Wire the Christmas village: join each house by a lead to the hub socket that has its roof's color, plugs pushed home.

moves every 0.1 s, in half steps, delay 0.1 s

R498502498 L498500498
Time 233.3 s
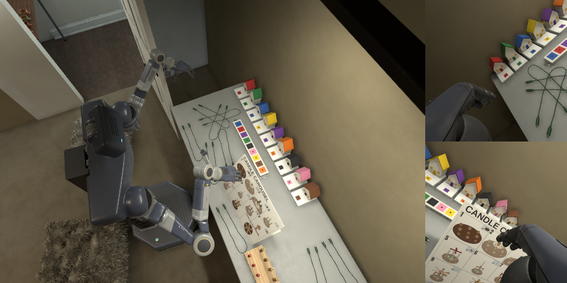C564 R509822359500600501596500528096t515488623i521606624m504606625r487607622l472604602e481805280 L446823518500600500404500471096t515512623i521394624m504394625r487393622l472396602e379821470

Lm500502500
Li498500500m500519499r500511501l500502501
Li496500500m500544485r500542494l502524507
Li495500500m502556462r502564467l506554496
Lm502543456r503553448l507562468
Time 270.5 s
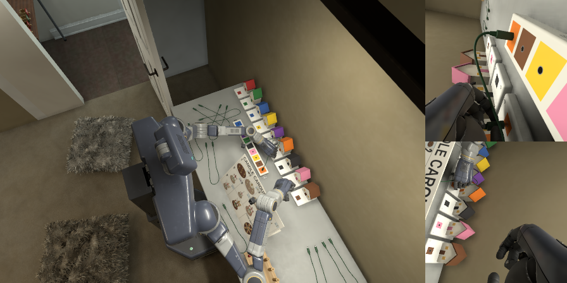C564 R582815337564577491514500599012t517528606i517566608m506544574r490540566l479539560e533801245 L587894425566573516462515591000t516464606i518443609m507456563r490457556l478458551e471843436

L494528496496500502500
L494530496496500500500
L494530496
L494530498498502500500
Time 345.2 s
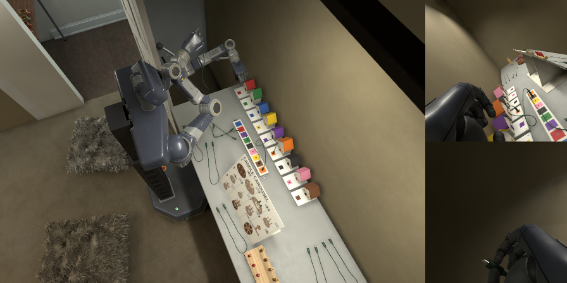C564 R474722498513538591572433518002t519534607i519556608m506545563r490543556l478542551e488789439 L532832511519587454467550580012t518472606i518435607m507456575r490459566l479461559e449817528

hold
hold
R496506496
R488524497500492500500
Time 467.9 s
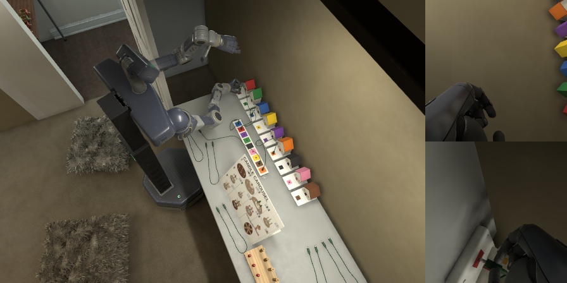C564 R539891545584554495498513599001t518534606i519556608m506545563r490542556l478542551e490834449 L518765515522576561406500535012t518472606i518435607m507456575r490459566l479461559e449786526

hold
R498506498
R500510498
R498512498
R498508498
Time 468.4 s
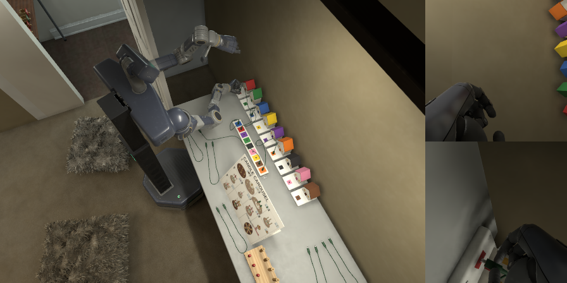C564 R539892545584554495498513599001t518534606i519556608m506545563r490542556l478542551e490834449 L518765515522576561406500535012t518472606i518435607m507456575r490459566l479461559e449786526

hold
hold
hold
hold
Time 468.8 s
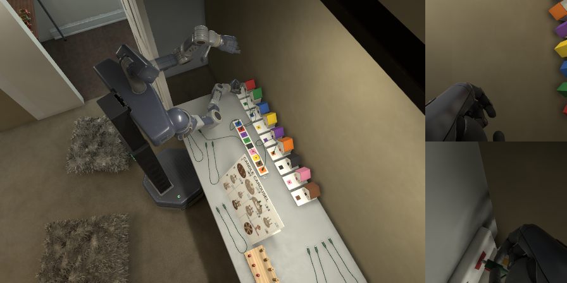C564 R539892545584554495498513599001t517534606i519556608m506545563r490542556l478542551e489834449 L518765515522576561406500535012t518472606i518435607m507456575r490459566l479461559e449786527

R498508496507500514500
R496506494512500525500
R495506492514498527500e522506470
R495508492514498527500
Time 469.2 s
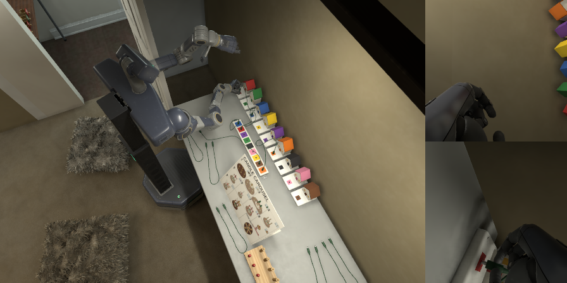C564 R539892545576565500496505600001t517534606i518556608m506545563r490542556l478542551e492835445 L518765515522576561406500535012t518472606i518435607m507456575r490459566l479461559e449786526

R495508492512498521500
R494508494507500515500
hold
R498508498500500504500
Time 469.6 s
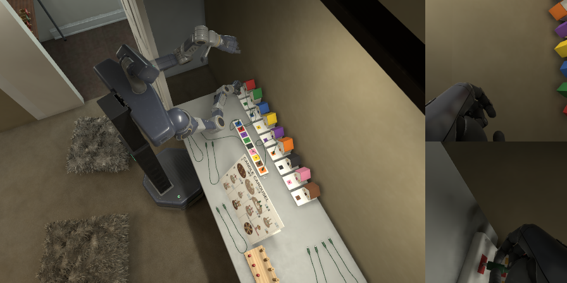C564 R538893545568573505495498600001t517534606i518556608m506545563r490542556l478542551e494836442 L518765515522576561406500535012t518472606i518435607m507456575r490459566l479461559e449786526

hold
R498506496500500500500
hold
hold
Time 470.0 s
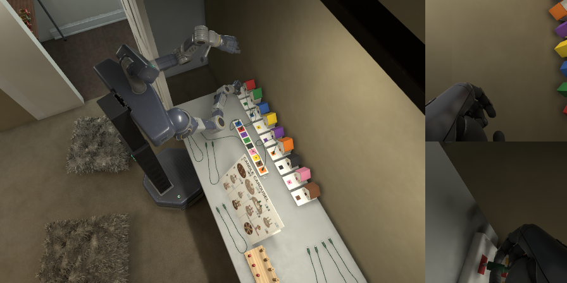C564 R538893545568573505494498600001t517534606i518556608m506545563r490542556l478542551e494836442 L518765515522576561406500535012t518472606i518435607m507456575r490459566l479461559e449786526

Rt501510495i502489494
R496506498t503519489i504482487m500500502r500500501l501499501
Rt504527481i506475479m500500501
R498508498t505528480i507474478
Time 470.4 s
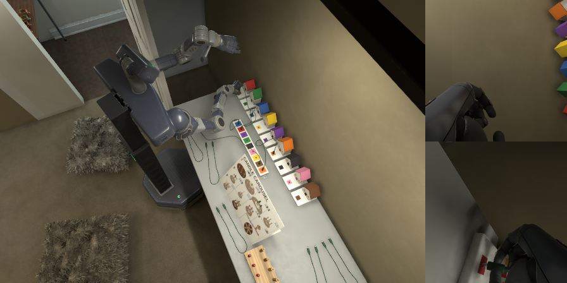C564 R538893545568573505494498600001t517535606i518556608m506545564r490542557l478541552e494836442 L518765515522576561406500535012t518472606i518435607m507456575r490459566l479461559e449786526

R496512496502500500500m500500499r500501499
R496516496l500500499
Ri507473477
hold
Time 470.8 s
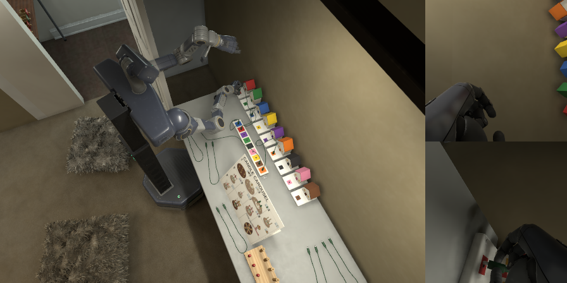C564 R538893545568573506494497600000t516536605i518557609m506545563r490543556l478541551e494837441 L517765515522576561406500535012t518472606i518435607m507456575r490459566l479461559e449786526

hold
R496504496t505524484i506475481m500501499l500501500
R496490496t504520488i505478485
R498470498t503516491i504482488
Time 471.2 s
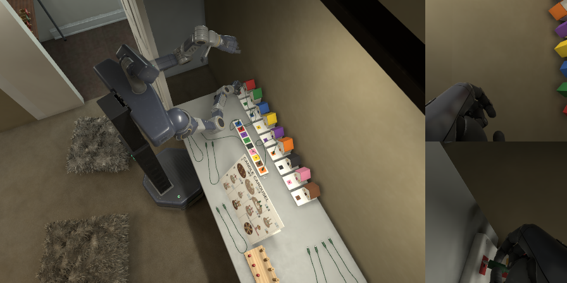C564 R538893545568573506494497600000t517536606i518556609m506545562r490543556l478542551e494837441 L518765516522576561406500535012t518472606i518435607m507456575r490459566l479461559e449786526

R500450498502500500500t502512493i503486491m500500499r500501499l500500499
R498442498t501508496i502491495m500500498r500501498l500501498
R498448498t501505497i501494496m500500499l500500499
R500468498i501494497r499500500
